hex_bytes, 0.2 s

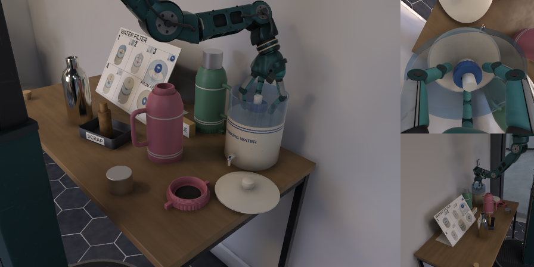R 184 386 890, -11 99 8, -80 -14 58, 68, tips 0 -42 153, 36 21 152, -37 21 152. Base. Camera 571, 2 48 87, 100 -4 0

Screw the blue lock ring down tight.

8098017FE7FC8C82B489F800800800800800800800800800800800800
